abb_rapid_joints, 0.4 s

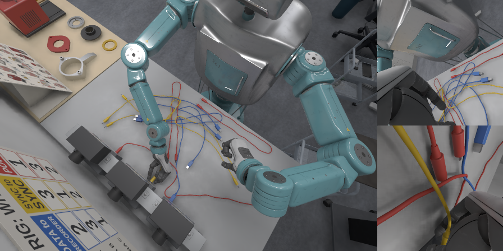R joints 92 9 -108 71 36 -26 -22, 681 35 16, 84 -8 -53, -10 95 -31, 8, tips 13 32 124, 15 66 125, 6 44 71. L joints 105 49 -73 88 131 -100 -101, 486 208 253, 18 -25 -95, 81 58 0, 12, tips 15 -28 124, 15 -66 126, 6 -43 74. Torso joints 193. Base. Camera 659 173 809, -31 -20 -93, -62 78 4
T_ROB_R: MoveAbsJ [92.2,9.1,-108.3,70.8,35.8,-26.2,-22.2], vmax, fine, tool0;
T_ROB_R: g_MoveTo 7.6;
T_ROB_R: Set_thumb [13.4,32.4,123.5];
T_ROB_R: Set_index [14.9,65.8,125.2];
T_ROB_R: Set_middle [6.3,44.2,70.9];
T_ROB_L: MoveAbsJ [105.2,49.0,-72.8,88.1,131.2,-99.5,-100.9], vmax, fine, tool0;
T_ROB_L: g_MoveTo 11.8;
T_ROB_L: Set_thumb [15.5,-27.7,124.3];
T_ROB_L: Set_index [15.1,-65.9,125.5];
T_ROB_L: Set_middle [6.3,-43.2,74.0];
Set_torso [193.3];
Set_base [0.0,0.0,0.0];

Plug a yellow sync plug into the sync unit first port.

T_ROB_R: MoveAbsJ [92.3,9.0,-108.5,70.7,36.1,-26.0,-22.3], vmax, fine, tool0;
T_ROB_R: g_MoveTo 13.0;
T_ROB_R: Set_thumb [14.5,28.1,124.6];
T_ROB_R: Set_index [15.0,67.6,125.5];
T_ROB_R: Set_middle [6.4,43.9,79.2];
T_ROB_L: MoveAbsJ [105.2,49.0,-72.8,88.0,131.2,-99.5,-100.9], vmax, fine, tool0;
T_ROB_L: g_MoveTo 12.0;
T_ROB_L: Set_thumb [15.6,-27.5,124.1];
T_ROB_L: Set_index [14.9,-66.1,125.3];
T_ROB_L: Set_middle [6.7,-44.1,73.7];
Set_base [-0.1,0.0,0.0];
